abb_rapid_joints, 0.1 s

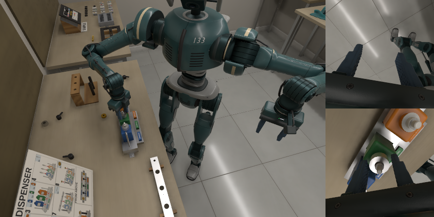R joints 49 54 -64 126 67 -97 153, 346 -205 956, 0 0 -100, -100 -4 0, 40. L joints 122 105 -104 132 -84 108 -150, 258 409 1109, 0 -1 -100, 0 -100 1, 60. Torso joints 484. Base. Camera 784 287 1687, -57 -34 -74, -50 87 -2
T_ROB_R: MoveAbsJ [49.4,53.8,-63.8,126.1,66.9,-96.9,153.5], vmax, fine, tool0;
T_ROB_R: g_MoveTo 40.3;
T_ROB_L: MoveAbsJ [122.4,104.9,-104.3,132.4,-83.8,107.9,-150.3], vmax, fine, tool0;
T_ROB_L: g_MoveTo 59.7;
Set_torso [483.9];
Set_base [0.0,0.0,0.0];

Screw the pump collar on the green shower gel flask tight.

T_ROB_R: MoveAbsJ [51.2,54.3,-65.9,126.2,67.4,-95.8,129.7], vmax, fine, tool0;
Set_base [-0.1,-0.1,0.0];
